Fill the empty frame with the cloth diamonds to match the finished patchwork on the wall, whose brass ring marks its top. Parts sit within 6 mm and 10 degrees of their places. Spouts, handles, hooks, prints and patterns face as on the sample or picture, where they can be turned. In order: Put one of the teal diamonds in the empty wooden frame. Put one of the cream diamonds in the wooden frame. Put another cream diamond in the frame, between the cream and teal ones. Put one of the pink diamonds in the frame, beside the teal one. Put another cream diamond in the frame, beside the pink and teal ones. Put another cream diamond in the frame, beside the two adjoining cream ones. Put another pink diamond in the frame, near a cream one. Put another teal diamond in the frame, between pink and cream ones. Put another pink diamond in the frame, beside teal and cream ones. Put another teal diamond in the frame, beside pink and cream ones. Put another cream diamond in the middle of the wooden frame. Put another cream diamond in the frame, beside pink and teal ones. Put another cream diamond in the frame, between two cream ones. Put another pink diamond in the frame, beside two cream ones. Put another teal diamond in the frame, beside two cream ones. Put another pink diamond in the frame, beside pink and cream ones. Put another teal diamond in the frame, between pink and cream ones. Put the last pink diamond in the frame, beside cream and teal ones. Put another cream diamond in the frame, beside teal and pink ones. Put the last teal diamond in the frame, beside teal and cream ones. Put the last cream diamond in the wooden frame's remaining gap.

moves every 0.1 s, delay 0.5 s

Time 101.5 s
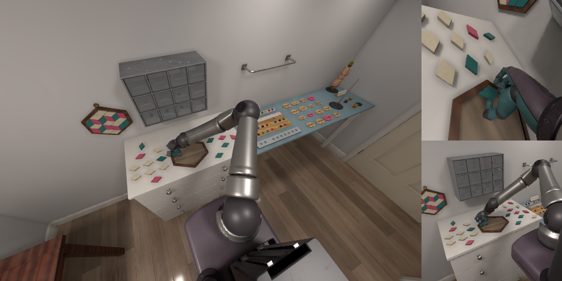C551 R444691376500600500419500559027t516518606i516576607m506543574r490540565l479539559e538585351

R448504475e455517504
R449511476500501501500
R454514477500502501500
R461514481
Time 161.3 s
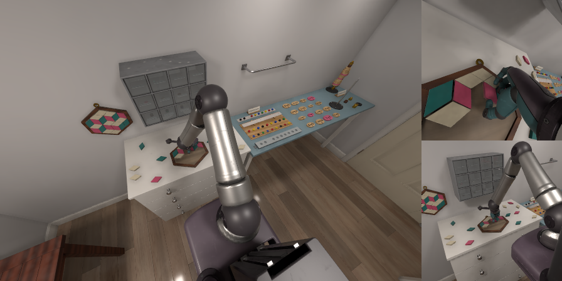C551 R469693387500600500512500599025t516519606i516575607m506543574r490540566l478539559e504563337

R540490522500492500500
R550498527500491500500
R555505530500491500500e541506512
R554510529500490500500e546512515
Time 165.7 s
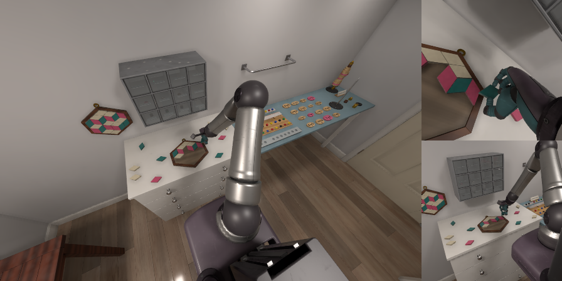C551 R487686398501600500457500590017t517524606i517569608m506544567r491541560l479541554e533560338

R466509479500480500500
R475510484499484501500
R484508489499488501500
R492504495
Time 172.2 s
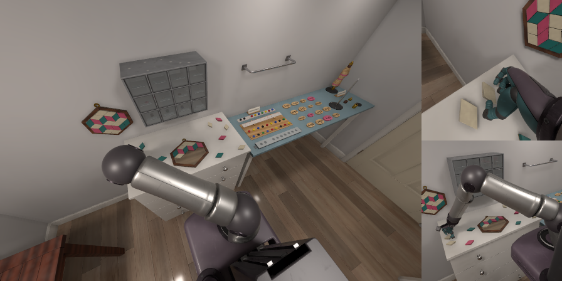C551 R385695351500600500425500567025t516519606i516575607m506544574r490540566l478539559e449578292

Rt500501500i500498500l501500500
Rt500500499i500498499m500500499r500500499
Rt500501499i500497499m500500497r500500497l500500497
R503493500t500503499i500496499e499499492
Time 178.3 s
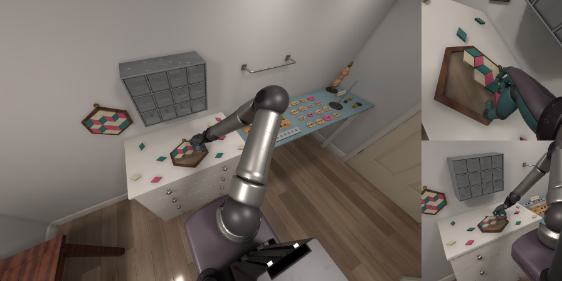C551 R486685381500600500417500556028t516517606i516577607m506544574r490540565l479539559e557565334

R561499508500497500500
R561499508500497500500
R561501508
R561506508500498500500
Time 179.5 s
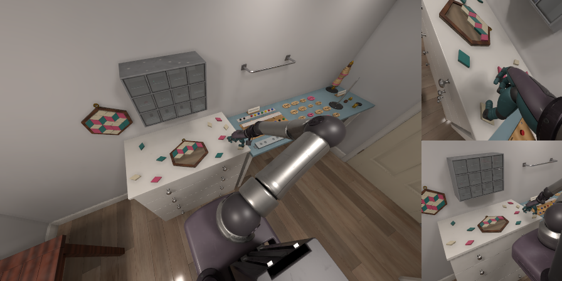C551 R549689391499600500412499548028t516517606i516577607m506544574r490540566l479539559e590579316

hold
hold
hold
R498499499
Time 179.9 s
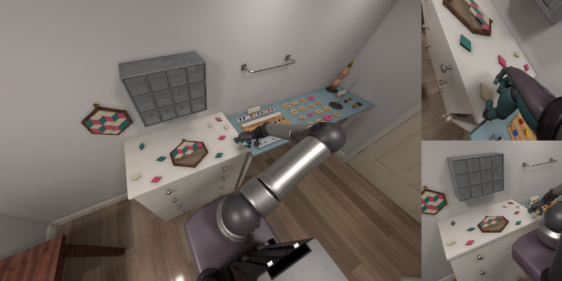C551 R557692392500600500412500547028t516517606i516577607m506544574r490540566l479539559e592582316

hold
R498499499
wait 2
R498504498500501500500
R497508497t500502500i500497500
R497511497499502500500i500498500
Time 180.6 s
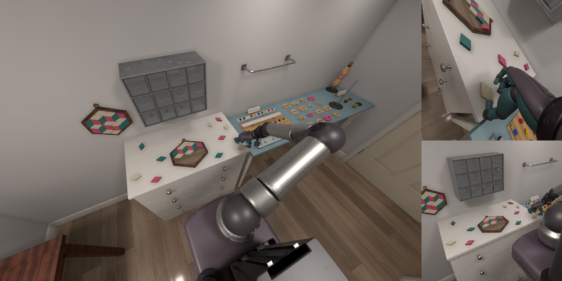C551 R557692392500600500412500547028t516517606i516577607m506544574r490540566l479539559e592582316

R498510498500501500500t501503500i501496500
Rt501508500i500494500
R499503499t500502500i500497500m500500499r500500499l500500499
R500500499500500500500t500502500i500496500m500500501r500500501l500499500
Rt501506500i501495500m500500501
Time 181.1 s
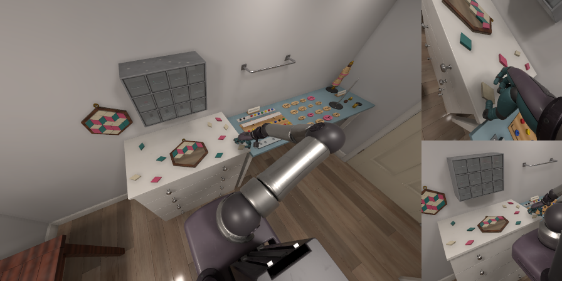C551 R556694391500600500412500548026t516519606i516575607m506544574r490540566l479539559e592583317

Rt501505500m500500501l500500501
Rt501500500i500500501
Rt500500499i500497499m500500498r500500499l500501499
Rm500500497r500500497l501500497
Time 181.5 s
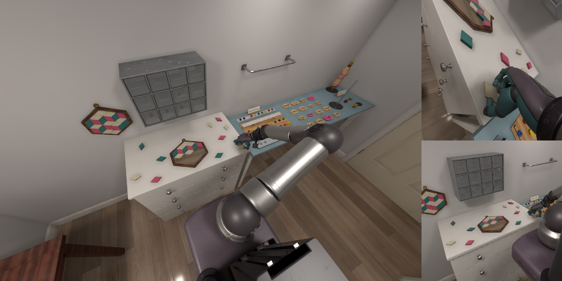C551 R556696391500600500412500548019t516523606i517570607m506544574r490540565l479539559e592585317

Rt500503499i501495499m500500497l501500497
R500500498m500500497r500500497
Rm500500497r500500497l500500498
Rm500500497l500500498
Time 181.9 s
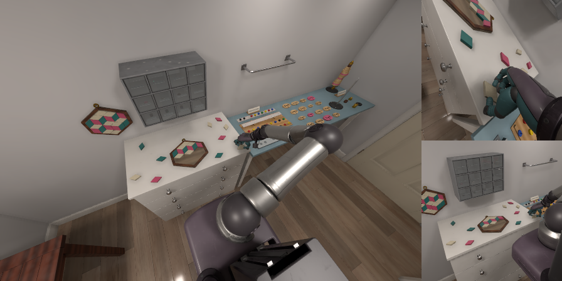C551 R556696391500600500412500548017t517524607i517569608m506544574r490540566l479539560e592585317

Rm500500497r500500497
Rm500500497r500501498l500501498
hold
hold
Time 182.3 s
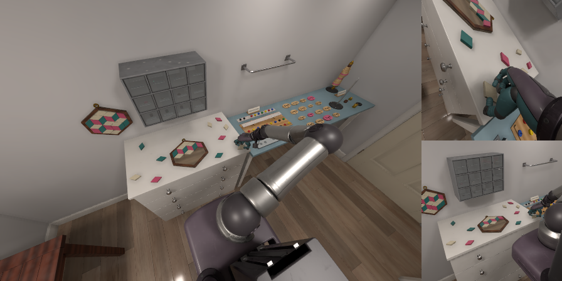C551 R556696391500600500412500548017t517524607i517568608m506544570r490540563l479539556e592585317

R499494498
R496487498
R487481498500501500500i500496498r499501499
R475479497500502500500
R460481496500502500500
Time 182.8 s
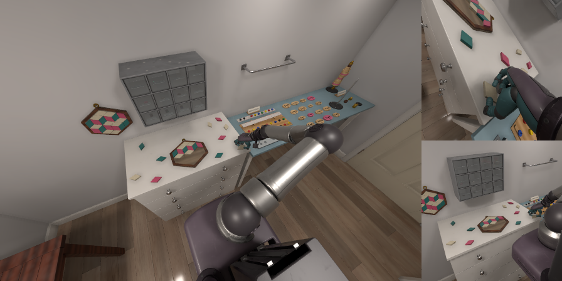C551 R556696391500600500412500548017t517524607i518568608m506544567r491541560l479540554e592585317

R449484495500503500500
R441487494500503500500
R437489493500503500500
R435492492501502500500
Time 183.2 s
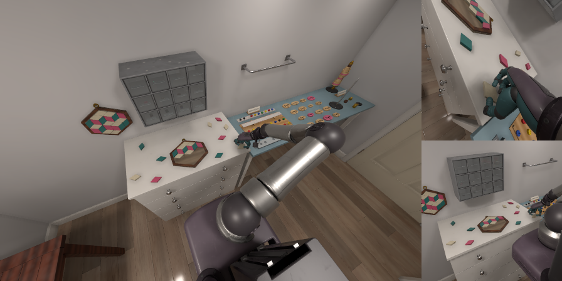C551 R554692391500600500413500549017t517524607i517568608m506544566r490541559l479540554e590580316

R434494492501503500500
R434497492
R435498493500503500500
R435500493500503500500
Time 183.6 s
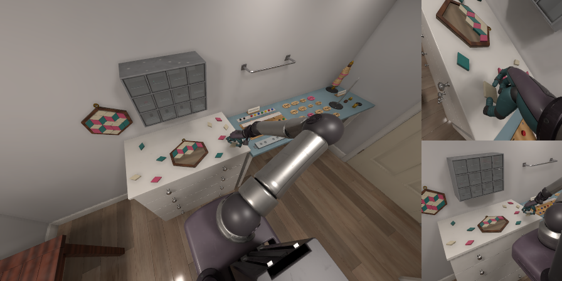C551 R536687390500600499414501552017t517524607i517568608m506544566r490542559l478540554e583573320

R436501493500503500500
R442505493500503500500
R450508493
R463509495501502501500
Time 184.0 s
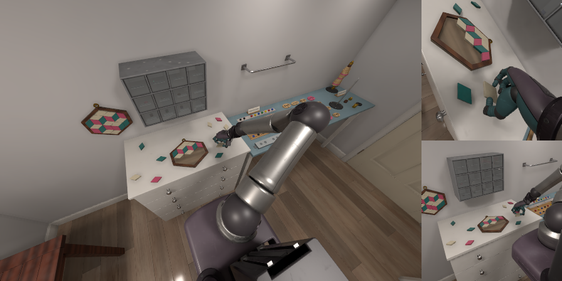C551 R513685387500600500416500554017t517524607i517568608m506544566r490542559l478540554e571568328

R475507496
R487504498
R495502498
hold
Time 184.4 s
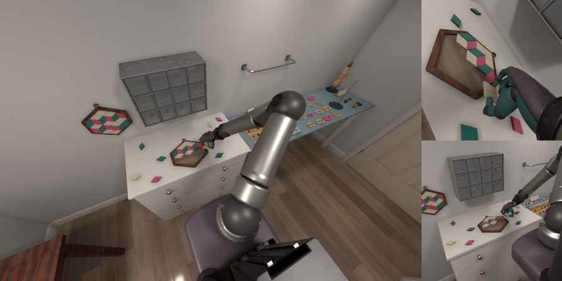C551 R492686385501600499418501557017t517524607i517568608m506544566r490542559l478540554e556566336

hold
hold
hold
hold
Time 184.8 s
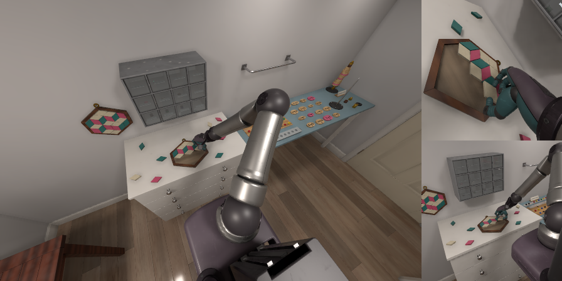C551 R484689384500600500419500558017t517524607i517568608m506544566r490542559l478540554e552567339

R500499500
R501499500
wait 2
R500502499
R500506500
R499508501500500499500
R498508503
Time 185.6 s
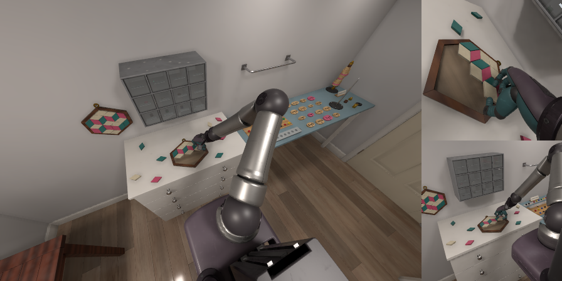C551 R484689384500600500419500558017t517524607i517568608m506544566r490542559l478540554e552568339

R498506503
R499504502t499502499i501497499
R500503500t499501500i500499500
Rt500499500i500501500
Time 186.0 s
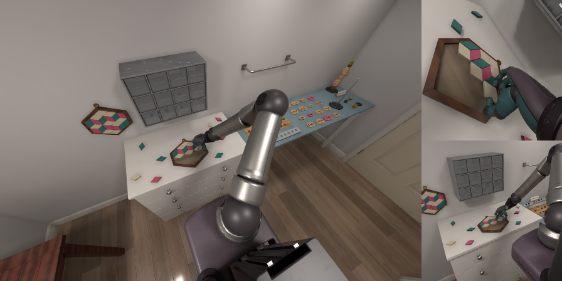C551 R484690385500600500419500558017t517524607i517568608m506544566r490542559l478540554e552569340

Rt500496500i499503500
R500500499t500494500i499506500
Rt500496500i499506500m500500504r500499503l500500502
Ri500505500m500500506r500498503
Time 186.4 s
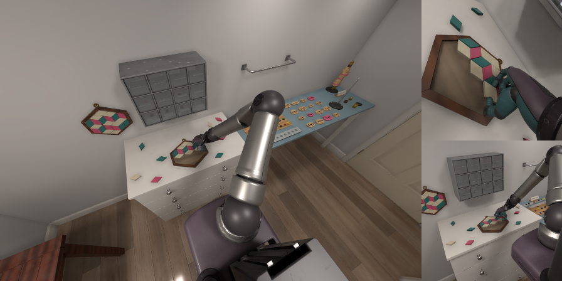C551 R483692386501600500419500558017t517524607i517568608m506544566r490542559l478540554e551570341

Rt500500499i500504499m500500506r500498504
R500499499t499498499i499505499m500500504r500499503l500500502
R501493500i499504500
R502486501i500501500r500500502l500500502
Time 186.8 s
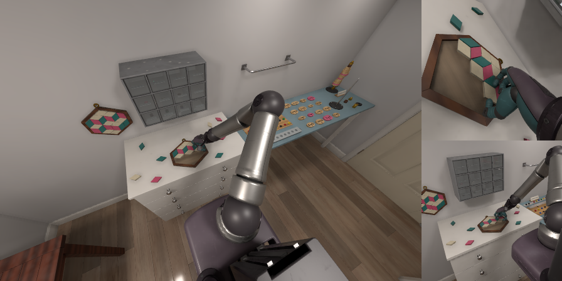C551 R483693386501600500419500558024t517519607i517573608m506544567r490541559l478540554e551571341

R509481508i500499500m500500501
R517480517500499500500i500498500r500501502
R527484529500498500500l501500501
R534489537500497500500e515505497
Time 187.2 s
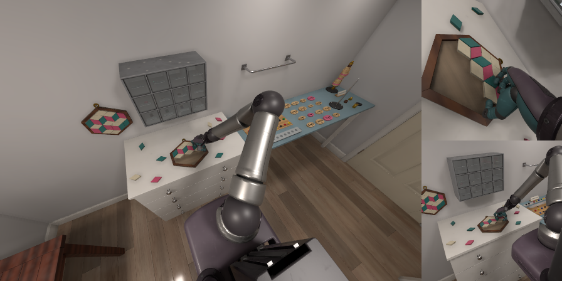C551 R483692386501600500419500558028t516518606i516578607m506543573r490540564l478540557e551570341

R540494543500497500500e516513502
R543497546500497501500l500499501e516518505
R545499547500497501500e515522507
R545499548e513526509
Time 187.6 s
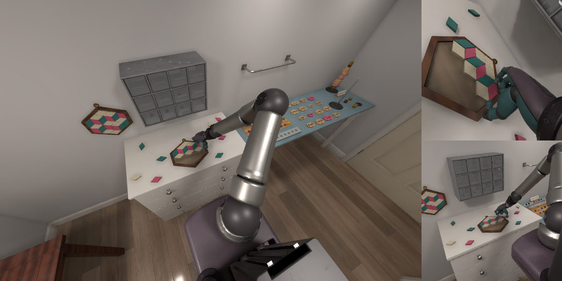C551 R488686391501600500418500558028t516517606i516577607m506543574r490540566l478540558e553567338

R545499548500498500500
R545500547500498499500
R544506547500497499500
R543512546501497500500
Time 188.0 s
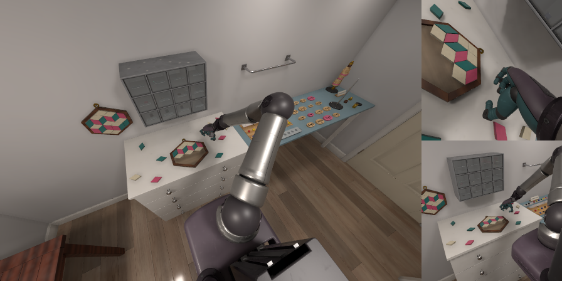C551 R502685407500600500416500554028t516517606i516576607m506543574r490540566l478539559e558573339

R539515543501497500500
R535514537501498500500
R526511527
R517508518500499500500
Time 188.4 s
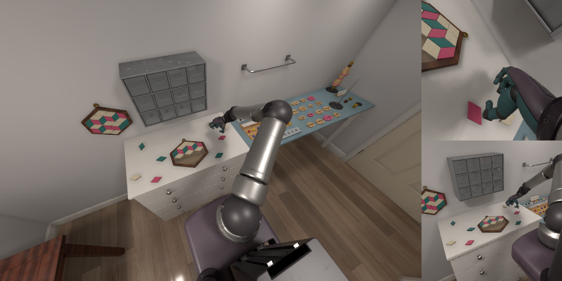C551 R518685424500600499414501552028t516517606i516576607m506543574r490540566l478539559e561583343

R508504509
hold
hold
hold
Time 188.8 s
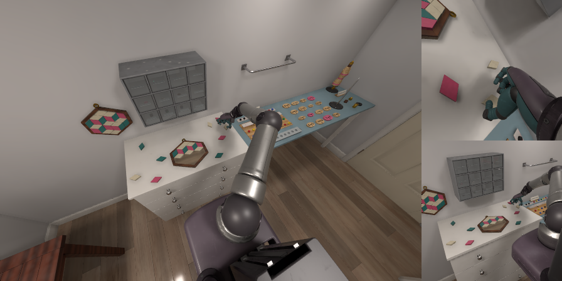C551 R530691437500600500413500549028t516517606i516576607m506543574r490540566l478539559e560599348

hold
hold
hold
R499498498
